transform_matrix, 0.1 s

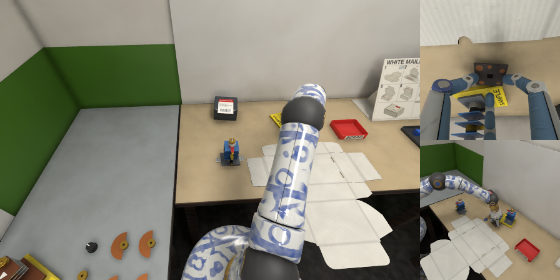R 585 -412 34, 29 -7 -96, 67 72 15, 43, tips 0 -32 147, 26 19 146, -21 12 144. Base. Head -15 47. Camera 17 130 691, 66 -17 -73, -26 -97 0
matrix: -0.680 0.674 0.288 0.585 0.686 0.724 -0.072 -0.412 -0.257 0.148 -0.955 0.034; gripper: 0.043; thumb: 0.000 -0.032 0.147; index: 0.026 0.019 0.146; middle: -0.021 0.012 0.144
base: 0.000 0.000 0.000
head: -0.258 0.822

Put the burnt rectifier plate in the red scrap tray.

matrix: -0.680 0.674 0.288 0.578 0.687 0.723 -0.072 -0.414 -0.257 0.149 -0.955 0.064; gripper: 0.028; thumb: 0.000 -0.025 0.145; index: 0.020 0.012 0.144; middle: -0.020 0.011 0.144
